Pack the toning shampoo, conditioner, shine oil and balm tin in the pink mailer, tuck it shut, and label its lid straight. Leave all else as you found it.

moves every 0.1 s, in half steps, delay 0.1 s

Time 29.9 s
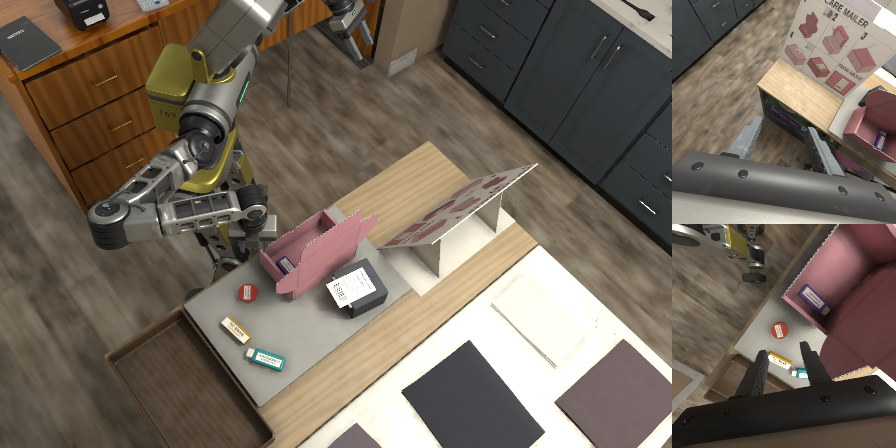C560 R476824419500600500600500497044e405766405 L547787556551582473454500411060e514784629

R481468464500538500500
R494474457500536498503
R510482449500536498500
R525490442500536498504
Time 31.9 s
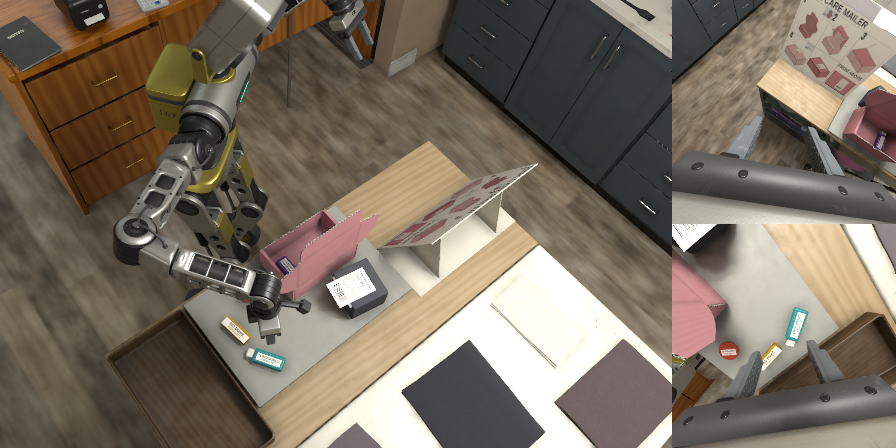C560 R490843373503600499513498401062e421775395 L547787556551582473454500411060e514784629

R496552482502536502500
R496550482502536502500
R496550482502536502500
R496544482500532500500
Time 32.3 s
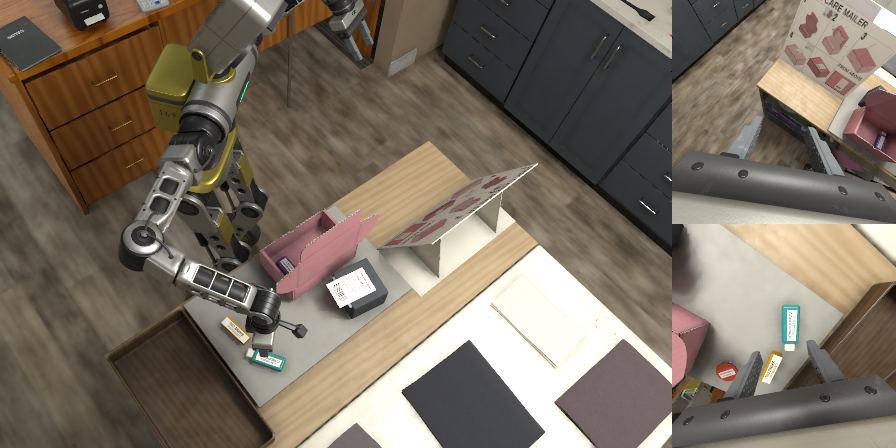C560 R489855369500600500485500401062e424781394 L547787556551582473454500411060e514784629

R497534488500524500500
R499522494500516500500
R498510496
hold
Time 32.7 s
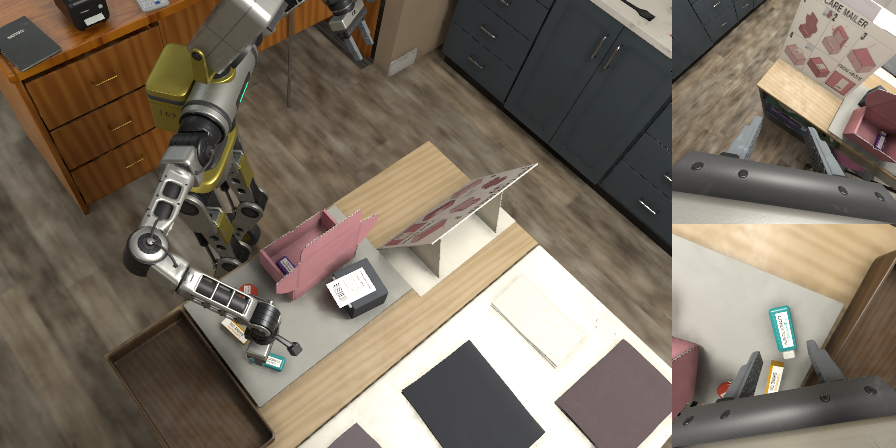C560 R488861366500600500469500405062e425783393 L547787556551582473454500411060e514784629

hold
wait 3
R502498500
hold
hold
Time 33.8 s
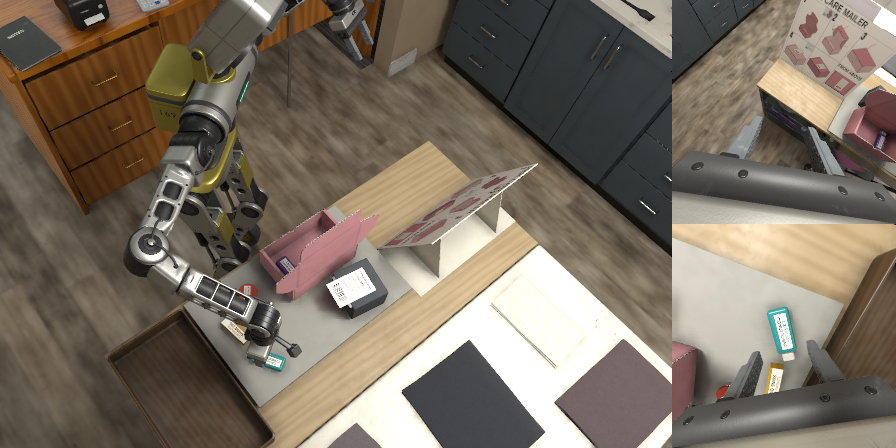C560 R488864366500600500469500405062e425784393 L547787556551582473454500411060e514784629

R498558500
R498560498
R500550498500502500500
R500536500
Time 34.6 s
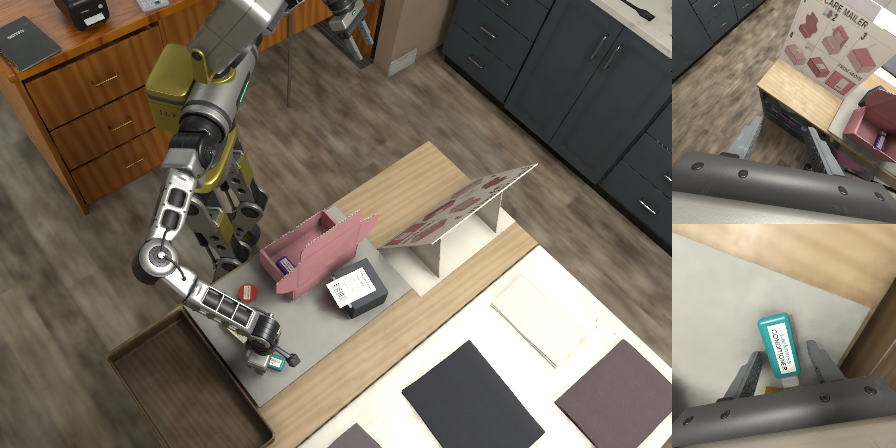C560 R488879366500600500468500405062e428793392 L547787556551582473454500411060e514784629

R500500500500500500460
R500500500500500500460
R500500500500500500460
hold
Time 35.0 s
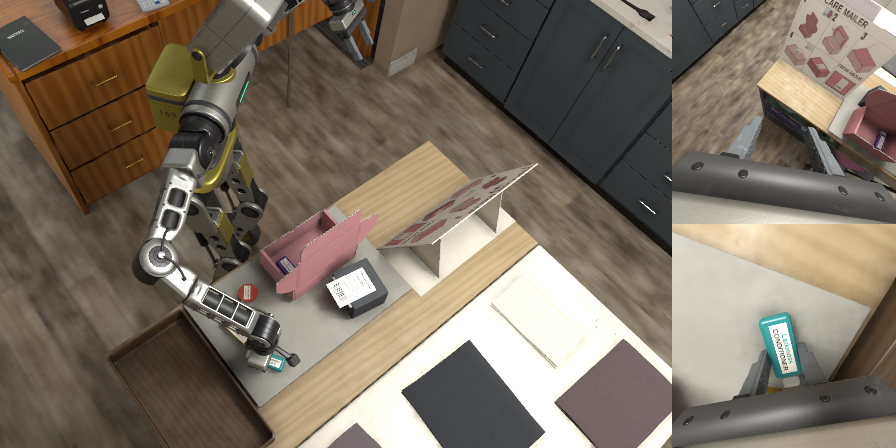C560 R488879366500600500468500405037e428793392 L547787556551582473454500411060e514784629

R500498500
R500490500
R500478500
R500462500
R500450500
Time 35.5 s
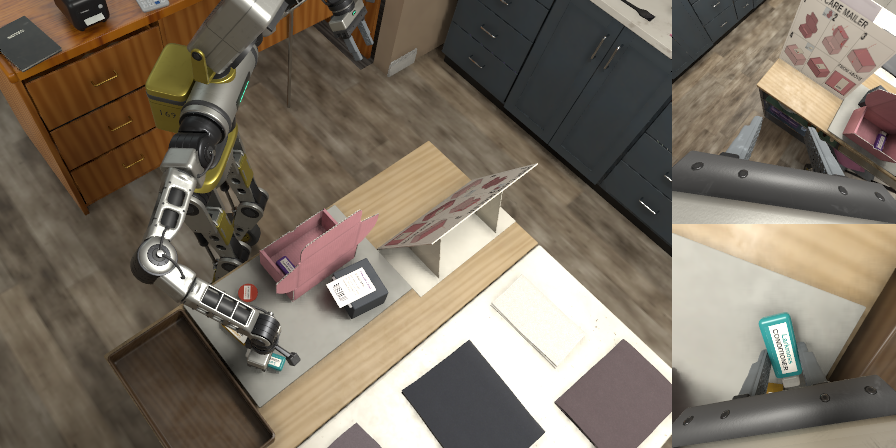C560 R488874366500600500468500405037e427790392 L547787556551582473454500411060e514784629

R500456500
R500472500
R500488500
R500496500
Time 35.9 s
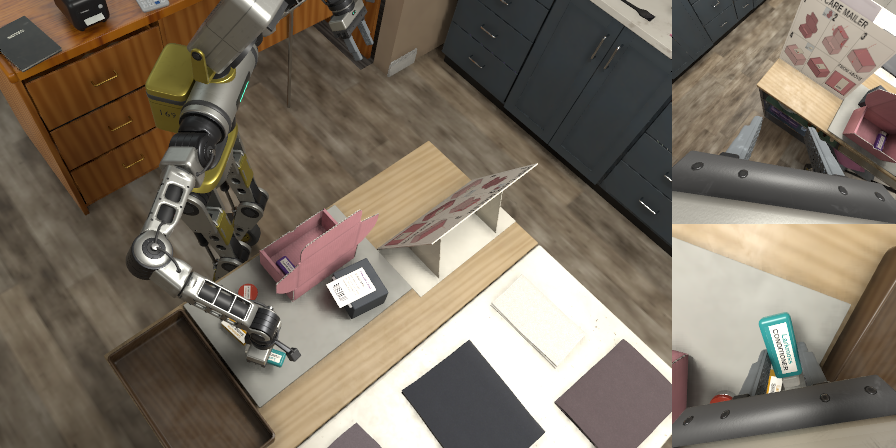C560 R488868366500600500468500405037e426787393 L547787556551582473454500411060e514784629

hold
hold
R502484504500494500500
R505466508500488500500
R509436515500480498500
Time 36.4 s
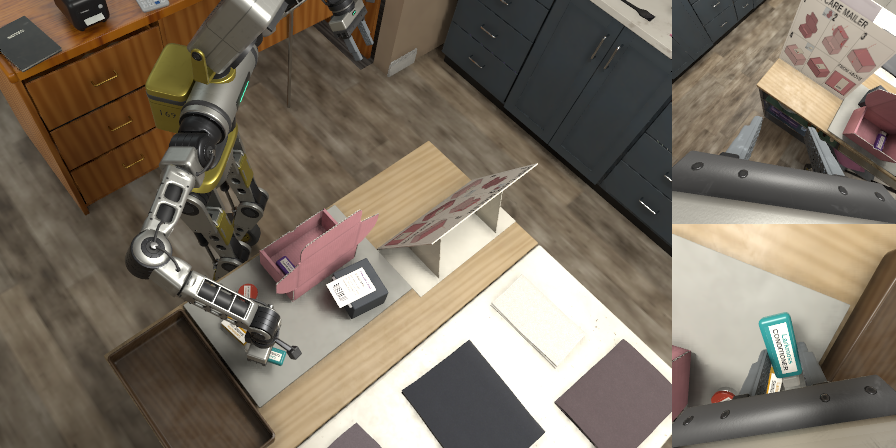C560 R488864367500600500473500404037e425785393 L547787556551582473454500411060e514784629

R510412523502470496500
R512400527502466496500
R514396527502464498500
R514394527500464498500
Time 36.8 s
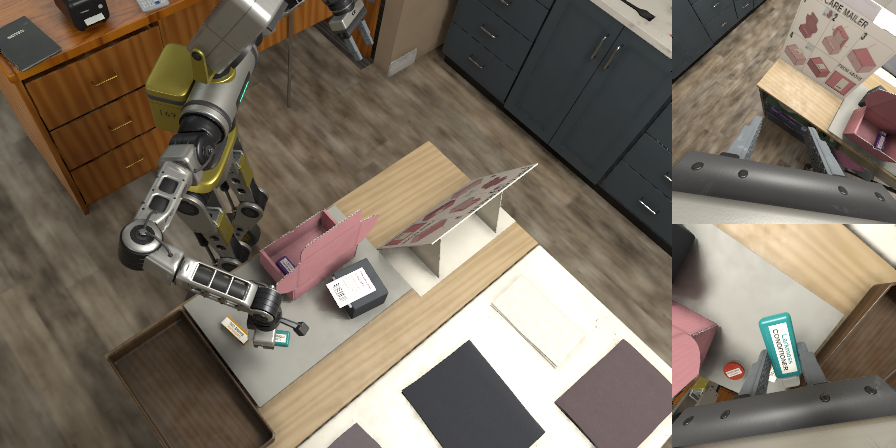C560 R491843372503600501497501400037e422777395 L547787556551582473454500411060e514784629

R512394527500464496500
R512394529502464496500e498504500
R512398529502464496500e508516495
R508412529502466496500e510494499
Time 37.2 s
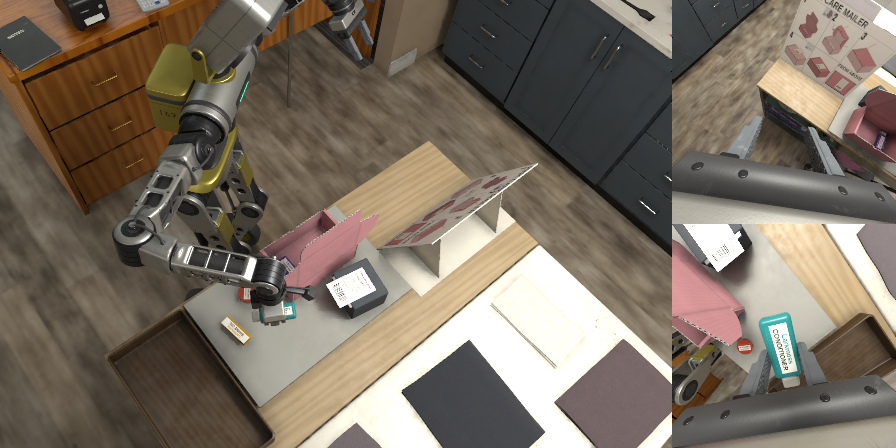C560 R493823378505600502521501402037e421775395 L546787556551582473454500411060e514784629

R501428532502466498500e501464508
R495446538502464498500e491458513
R486464543504464496500e483478511
R478488546506464497500e473500508
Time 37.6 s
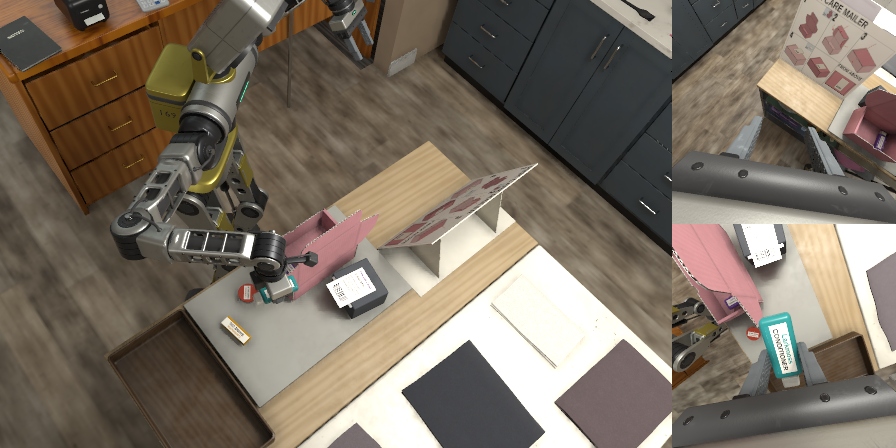C560 R493807387506600506549502413037e420770397 L547787556551582473454500411060e514784629

R470508548504462498500e465504509
R464526551504462498500e456494516
R459538555506464499500
R455544556506464499500
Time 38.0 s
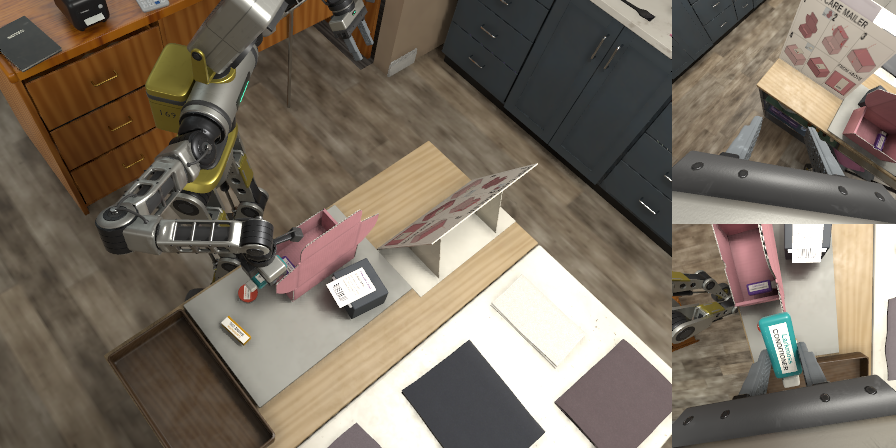C560 R485812398506599511572504431037e411769400 L547787556551582473454500411060e514784629

R455544556506464499500
R457544557506462499500
R457544555506462499500
R463544553504464498500
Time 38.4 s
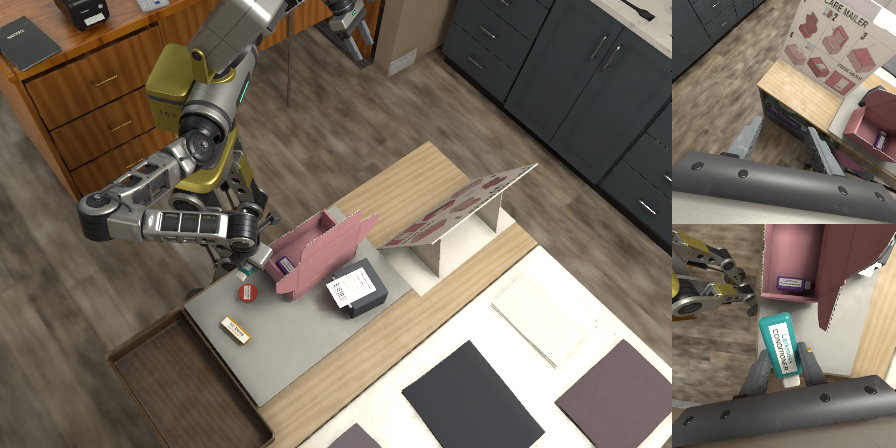C560 R477821409503599516587505451037e404767405 L547787556551582473454500411060e514784629

R476542552502464498500
R494540552502464498500
R510536549500464498500
R528534545498462498500
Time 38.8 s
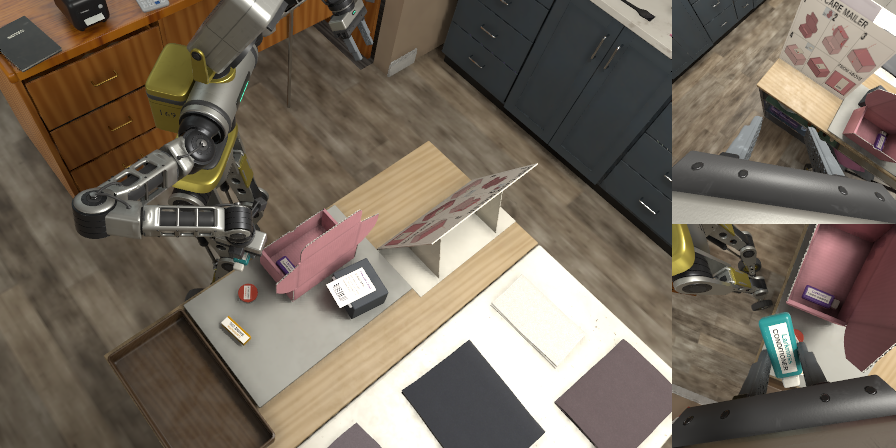C560 R473830420500598518597504477037e400768407 L546787556551582473454500411060e514784629

R546534544496462496500
R567532542494464496500
R579528541494464496500
R585528539494464498500
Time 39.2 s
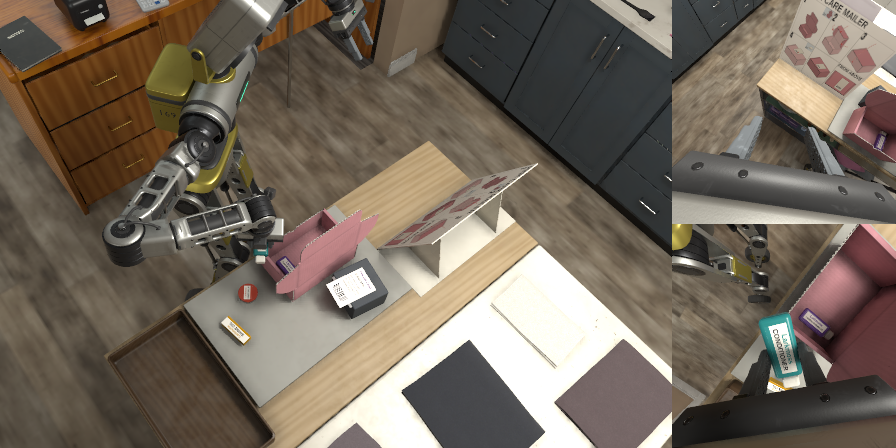C560 R487838431498599514600501509037e422784394 L547787556551582473454500411060e514784629

R587530539492464495500e638618487
R589528540492464495500e630598507
R589526540492464495500e623576522
R589528540492464495500e612558531
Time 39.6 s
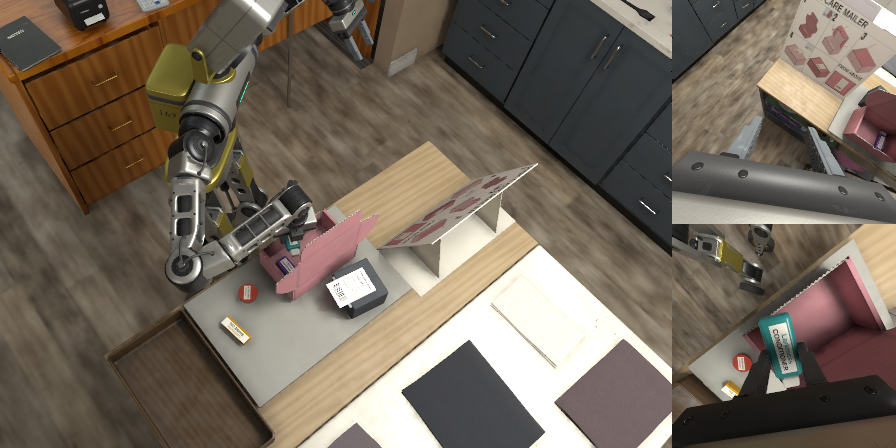C560 R504844438497600509595500532037e444803392 L547787556551582473454500411060e514784629

R587530539492464495500e601532535
R581534537492466495500e585520535
R574538532493470493500
R554552525496476496500
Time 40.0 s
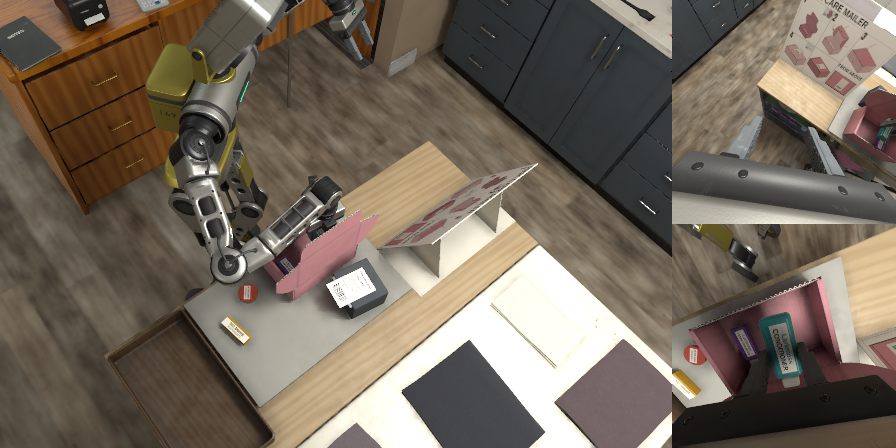C560 R524852447499600501582500558037e470813402 L547787556551582473454500411060e514784629

R535566515498484498500
R515578507
R504582500500498498500
R500574498
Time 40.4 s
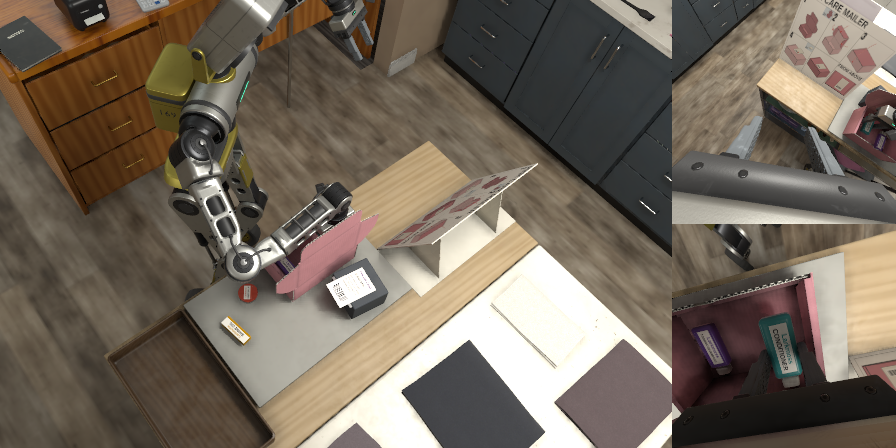C560 R529866450499600500577500564037e473818405 L547787556551582473454500411060e514784629

R498558498
R498538500
R500524500500500500510
R500512500500500500507
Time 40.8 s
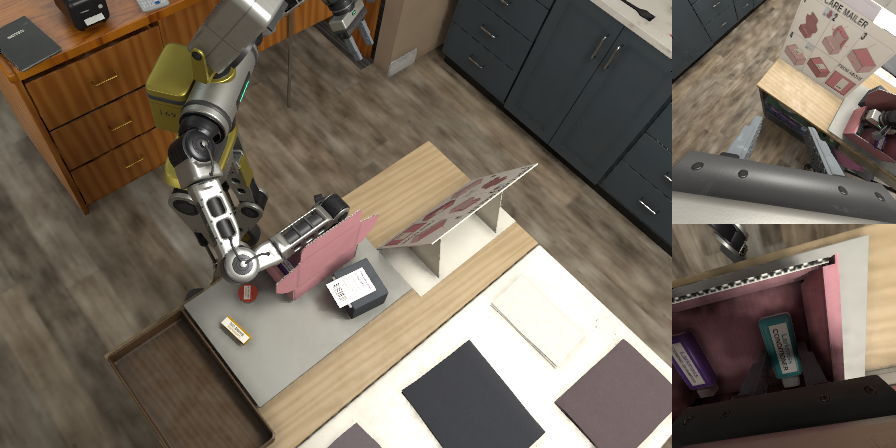C560 R529878449500600500577500564045e471822406 L547787556551582473454500411060e514784629

hold
hold
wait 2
R500484500
R498464500
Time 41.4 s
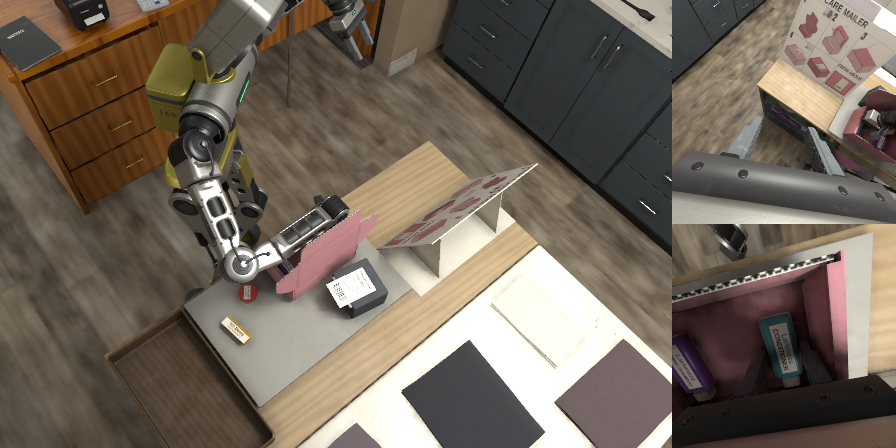C560 R529878449500600500577500564044e471822406 L547787556551582473454500411060e514784629

R496438498
R492416497500502500500
R484406497500504500500
R470408495502510502500
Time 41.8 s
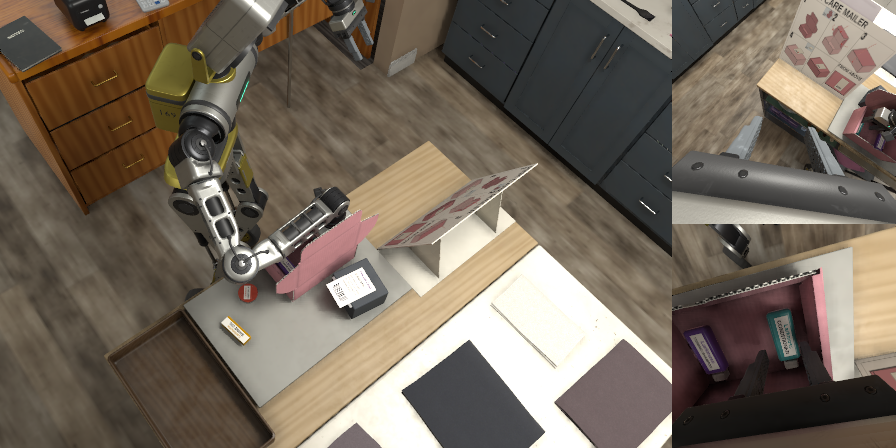C560 R527862449500600500578500563044e471816403 L547787556551582473454500411060e514784629

R450420494506518502500e476458474
R434430492506524504500e461450467
R422440493508530505500
R418446495510534505500
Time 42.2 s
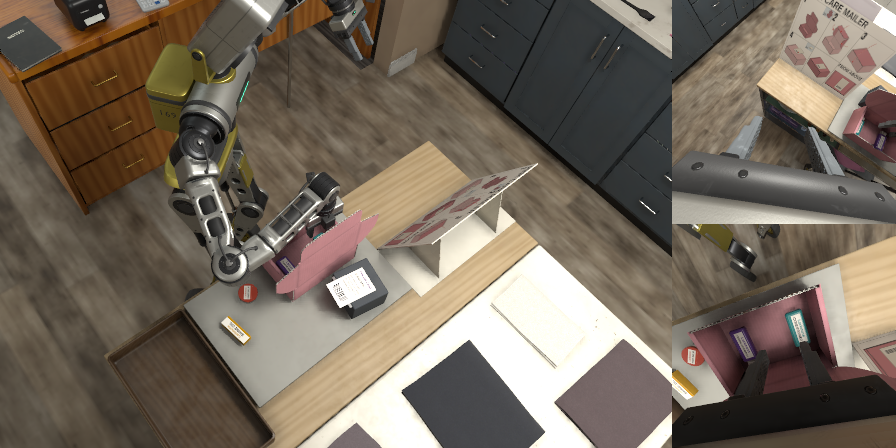C560 R516845447499600503586499551044e463806397 L547787556551582473454500411060e514784629

R426452496510536505500
R444456497510536503500
R466460499512536503500
R484462501512536503500
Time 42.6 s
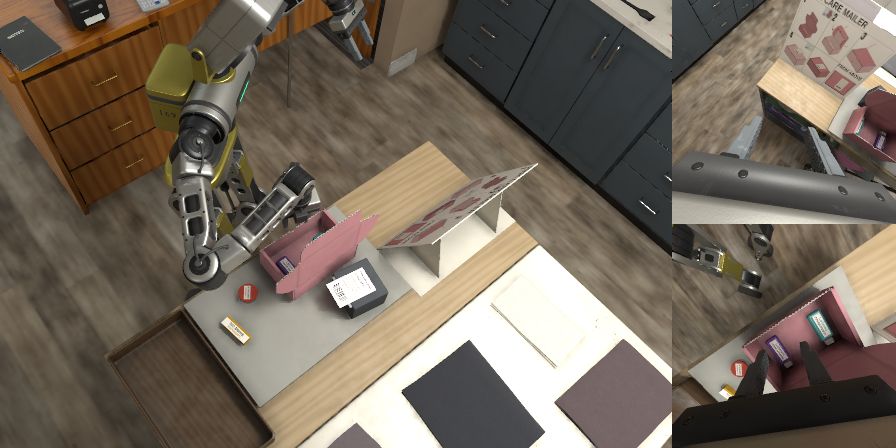C560 R501835447499599511596498526044e451800393 L547787556551582473454500411060e514784629

R504466502510534501500
R520470504510534499500
R528470504510536497500
R532470503510536497500
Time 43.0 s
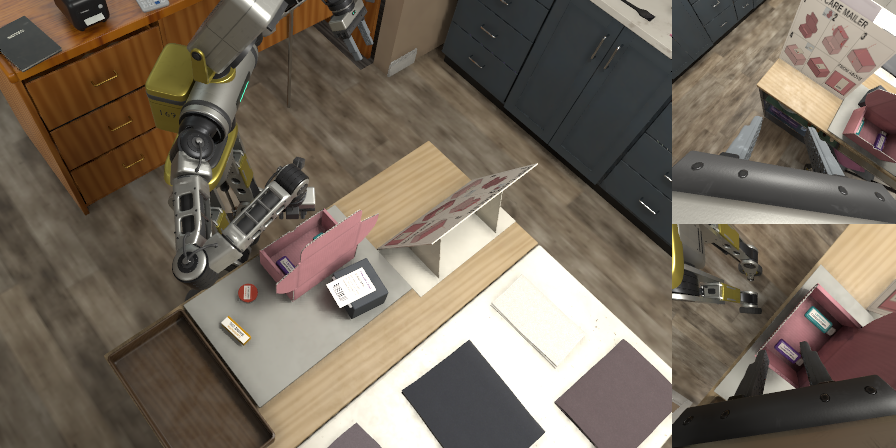C560 R502828447503598518600497503044e450798392 L547787556551582473454500411060e514784629

R532472503510534497500
R532472505510534497500
R532470505510536497500
R532470505510536499500
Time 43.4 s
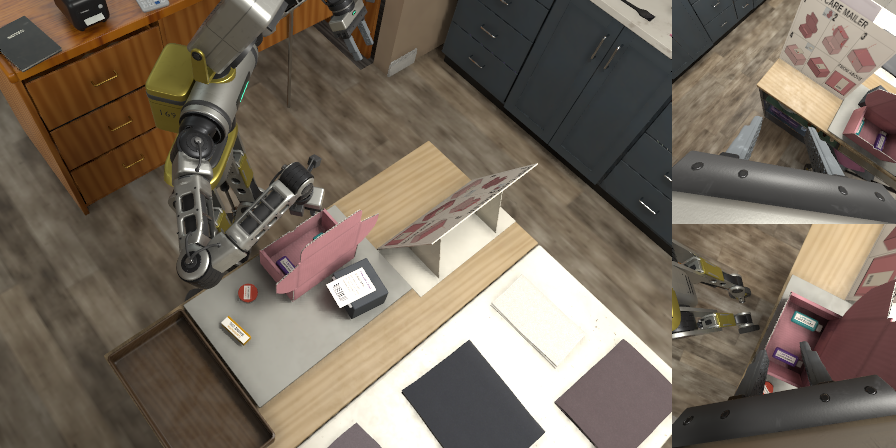C560 R509822448510597524597495476044e452798393 L547787556551582473454500411060e514784629

R532470503510536497500
R532472503510534497500
R530470503510534497500
R528470502508536497500
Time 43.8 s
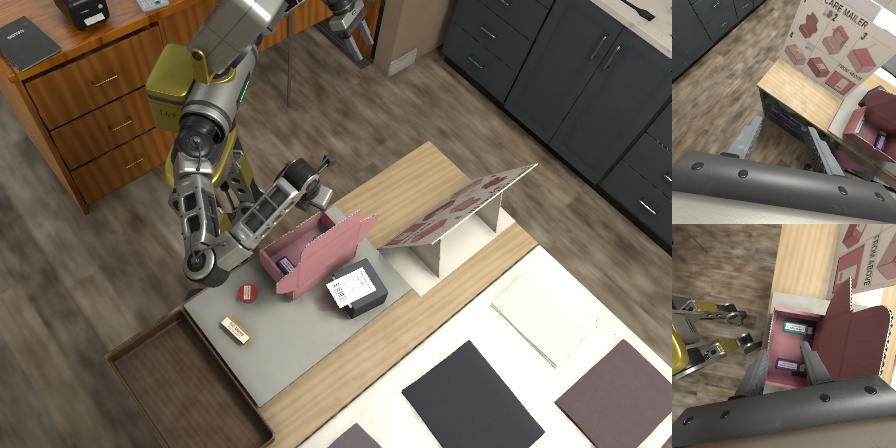C560 R516815449519594527587497451044e456797393 L547787556551582473454500411060e514784629

R524468502508536495500
R520468502508534495504
R516466499507534493500
R512466499507536493500
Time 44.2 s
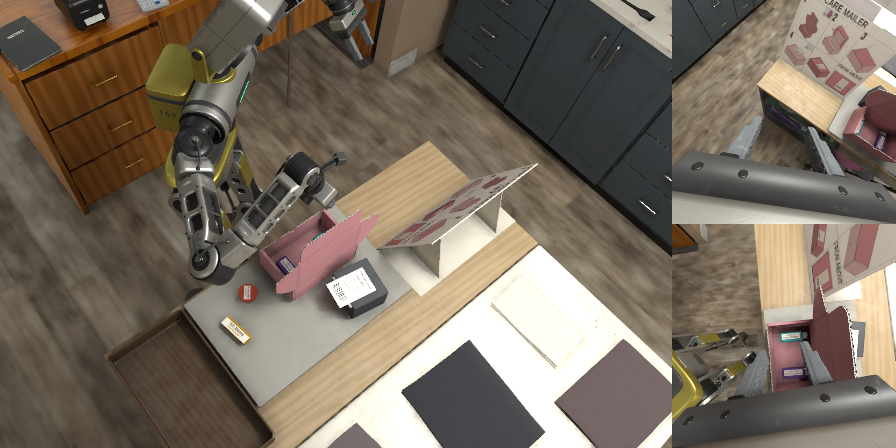C560 R522807449531591527568499427048e459795394 L547787556551582473454500411060e514784629

R508464501505536492500
R504464500505534492505
R502464498505534490500
R500464498505536490503
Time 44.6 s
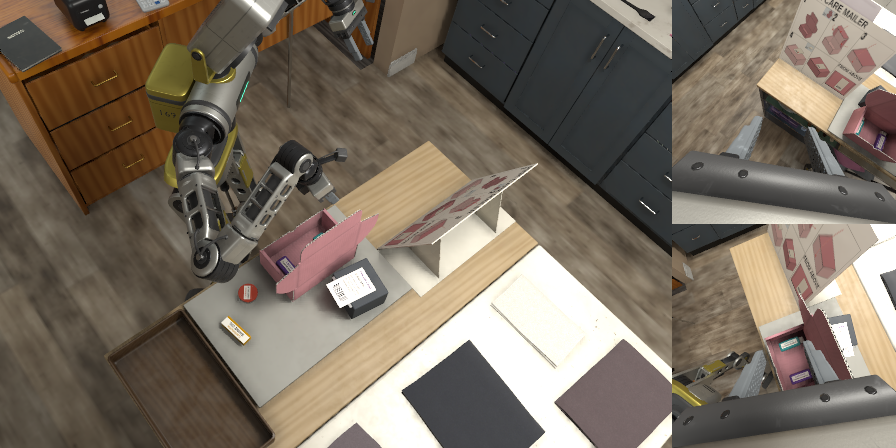C560 R523800449541589521549498413053e460793394 L547787556551582473454500411060e514784629

R498464498503536490500e504476502
R500464498503534490503
R500464496505534492500
R500468498505532492500
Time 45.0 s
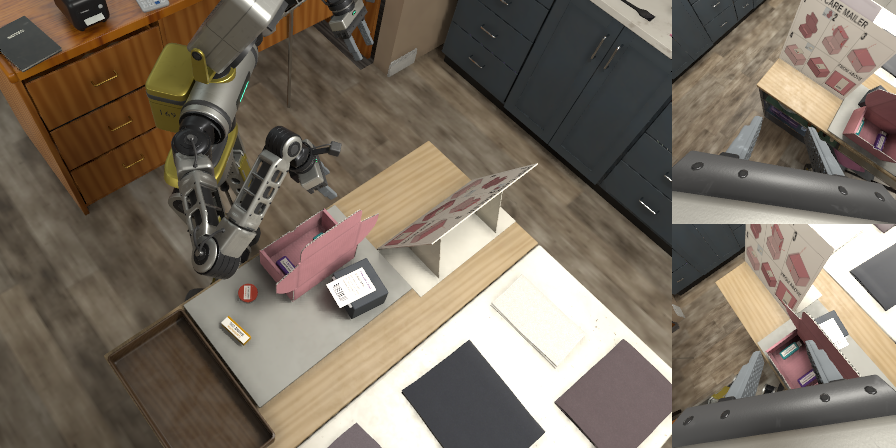C560 R523791448553584510520498402059e462787395 L547787556551582473454500411060e514784629

R500476498502522494500
R500486500502514496500e500486500
R500494500
R500498500500502500500
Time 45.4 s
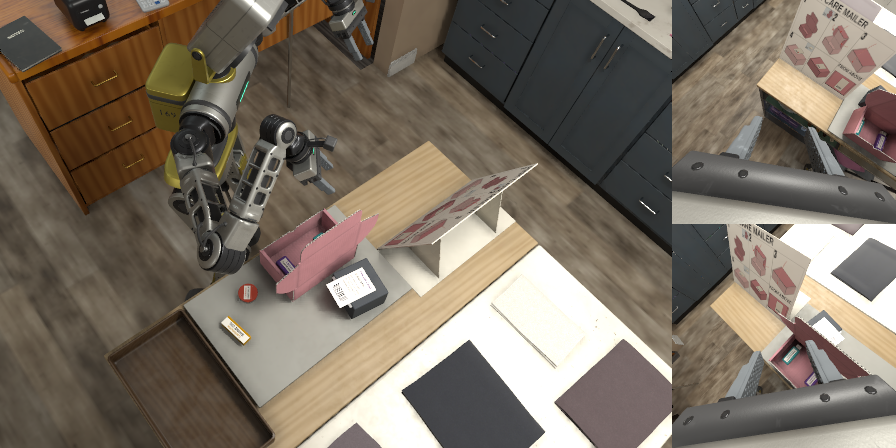C560 R523787448557582503505500400059e464785396 L547787556551582473454500411060e514784629

hold
hold
hold
B500500494
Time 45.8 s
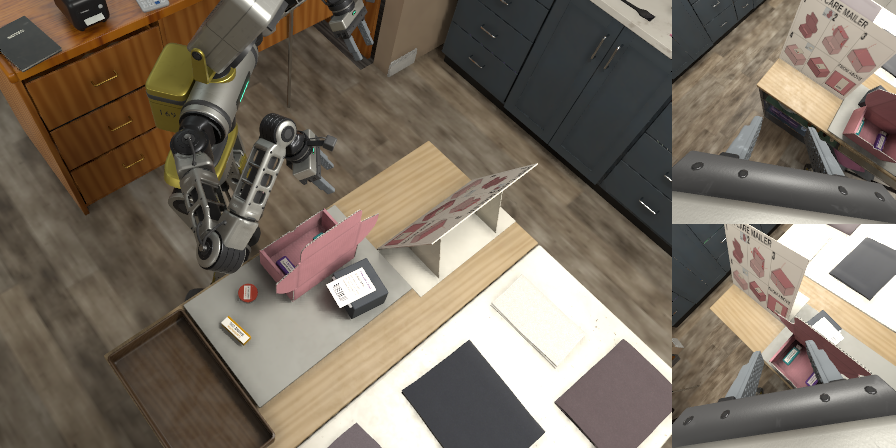C560 R523787448557582503504500400059e464784396 L547787556551582473454500411060e514784629

B500500482
B500500469
R498500496 B500500457
L500500498 B500500447
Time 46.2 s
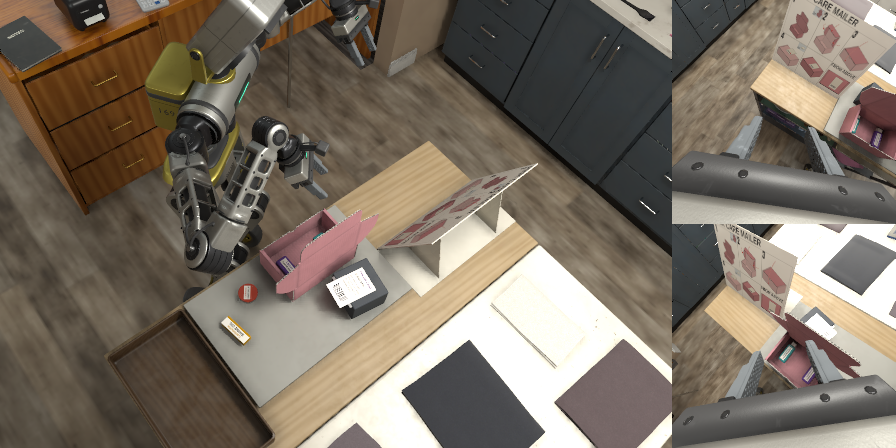C560 R516787441557582498496500400059e453784394 L549787546548582469447500415060e522784622

R498500498 L500500498 B500500438
L500500498 B500500431
B500500427
B500500425
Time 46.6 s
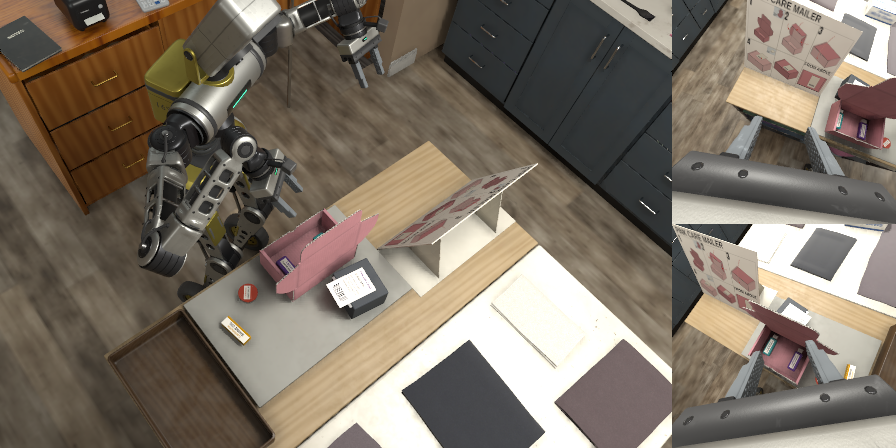C560 R501787428556582488478500402059e433784393 L552787526542582461433500426060e536784609

B500500425
B500500427
B500500432
B500500439
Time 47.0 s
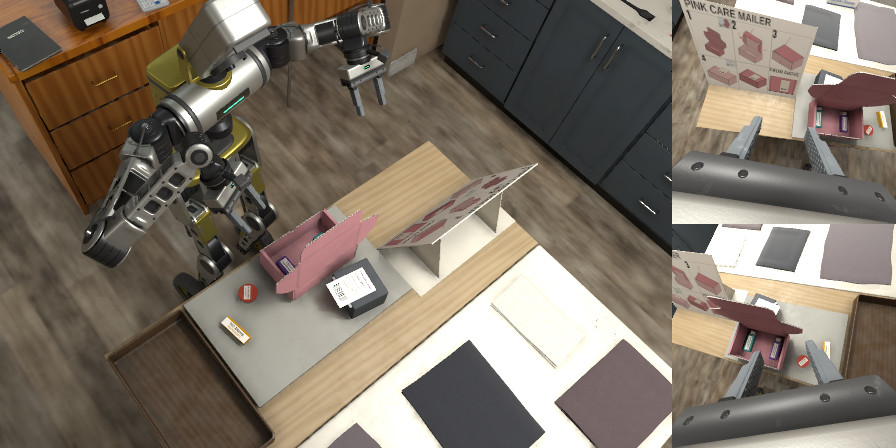C560 R475787416551582474455500411059e397784400 L549787498531582452416500445060e556784578

B500500448
B500500458
B500500469
B500500481
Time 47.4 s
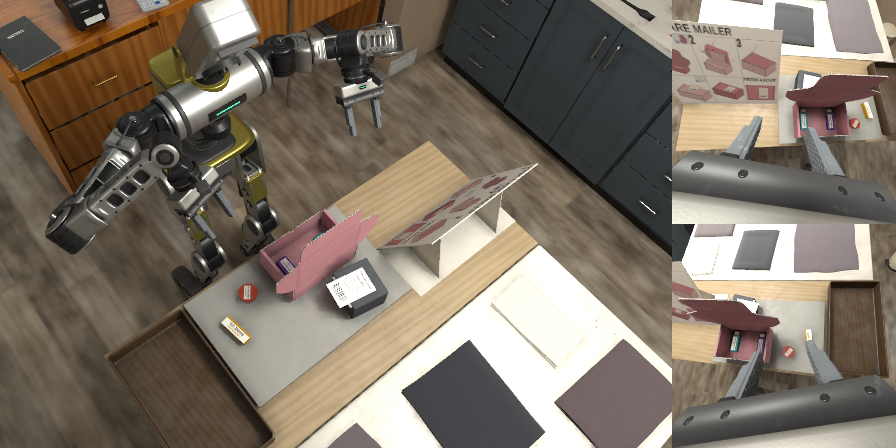C560 R461787412547582468443500418059e381784407 L545787484524582448410500457060e563784562

R502500502 L500500502
L502500502
R502500500 L502500502
hold
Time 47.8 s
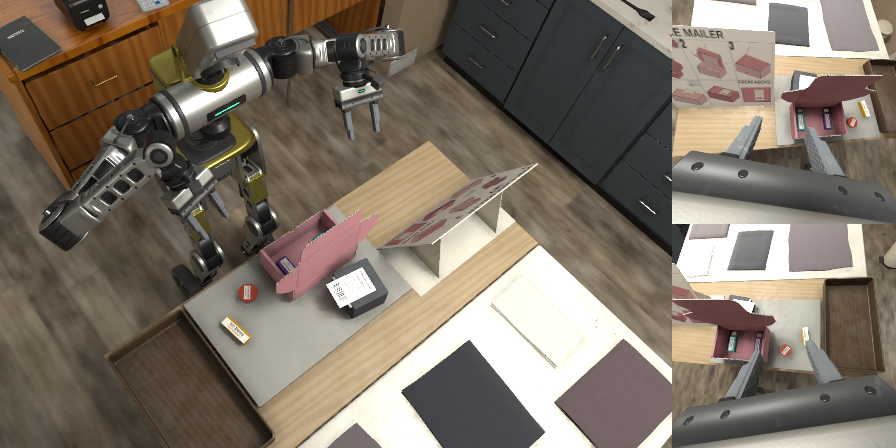C560 R460787412547582467442500418059e380784407 L544787483524582448409500458060e563784561

hold
hold
hold
R501514494
R503534486502502502500
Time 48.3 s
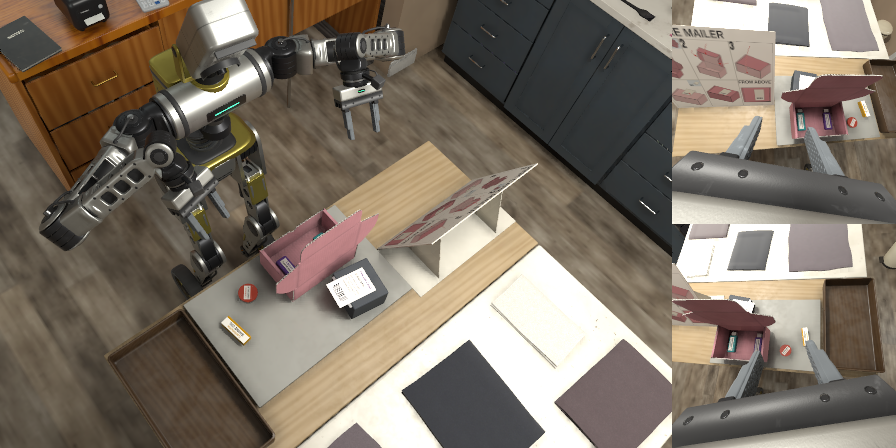C560 R460787412547582467442500418059e380784407 L544787483524582448409500458060e563784561

R506562476503504506500
R509584469505504508500
R509596465505504506500
R507602460505504506497
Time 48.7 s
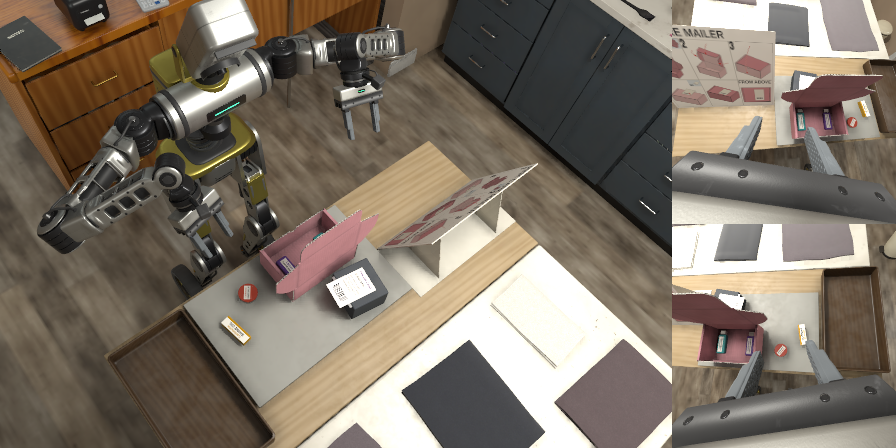C560 R461805405542585469440500420059e376792409 L544787483524582448409500458060e563784561

R507604460507504509500
R509602461507504509497
R509602461505506508500
R509602463505506508500
